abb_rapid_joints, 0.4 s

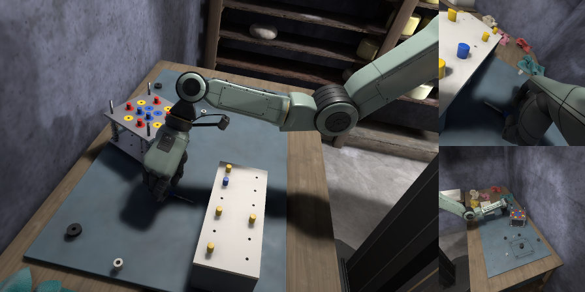R joints -8 33 65 34 -83 -67, 687 202 911, 0 0 -100, 27 96 0, 10, tips 22 36 129, 23 77 130, 8 52 90, -13 48 79. Torso joints 732. Base. Camera 547 664 1493, 5 -75 -66, -98 -17 12
MoveAbsJ [-7.5,33.4,65.0,33.8,-83.4,-66.5], vmax, fine, tool0;
g_MoveTo 10.1;
Set_thumb [22.0,35.8,128.6];
Set_index [23.5,77.5,130.2];
Set_middle [8.2,52.3,89.6];
Set_ring [-13.3,48.4,79.5];
Set_torso [732.4];
Set_base [0.0,0.0,0.0];

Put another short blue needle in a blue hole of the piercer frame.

MoveAbsJ [-7.5,34.0,69.9,33.6,-88.0,-63.5], vmax, fine, tool0;
g_MoveTo 10.4;
Set_thumb [22.1,35.8,128.6];
Set_index [23.4,77.5,130.1];
Set_middle [8.2,52.4,89.8];
Set_ring [-13.3,48.3,78.9];
